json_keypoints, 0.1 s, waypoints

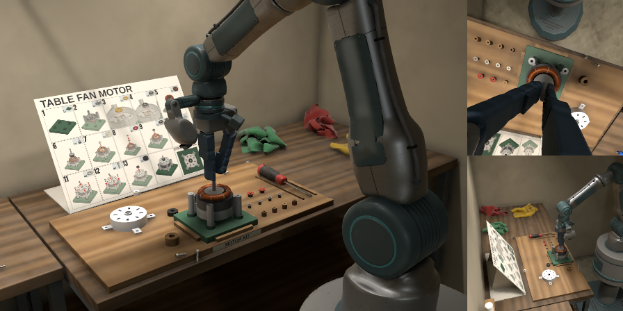R 483 63 138, 0 0 -100, -5 100 0, 7. Base. Camera -441 611 579, 78 -51 -35, -56 -83 -2
{"arm": {"points": [482.4, 62.5, 258.4, 483.4, 49.1, 138.4, 482.0, 76.1, 138.4]}, "base": [0.0, 0.0, 0.000]}

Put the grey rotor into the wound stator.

{"arm": {"points": [481.3, 63.5, 250.6, 482.6, 53.1, 130.7, 481.6, 73.0, 130.6]}, "base": [-0.1, -0.1, 0.000]}
